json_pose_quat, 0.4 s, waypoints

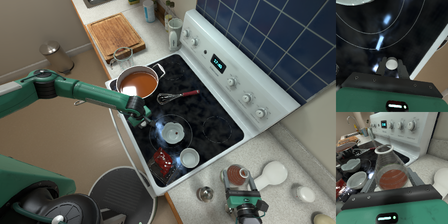R 327 -633 119, 91 23 -34, 24 -97 0, 83. L 472 -154 14, 1 0 -100, -84 54 -1, 32. Camera 189 -406 823, 43 16 -89, 28 -96 -3
{"right": {"position": [0.327, -0.633, 0.119], "rotation": [0.070, -0.813, -0.099, -0.569], "gripper": 0.083}, "left": {"position": [0.472, -0.154, 0.014], "rotation": [0.006, -0.478, 0.878, -0.003], "gripper": 0.032}}

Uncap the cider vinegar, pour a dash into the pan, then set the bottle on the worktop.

{"right": {"position": [0.326, -0.633, 0.120], "rotation": [0.076, -0.812, -0.100, -0.570], "gripper": 0.073}, "left": {"rotation": [0.006, -0.478, 0.878, -0.004], "gripper": 0.000}}
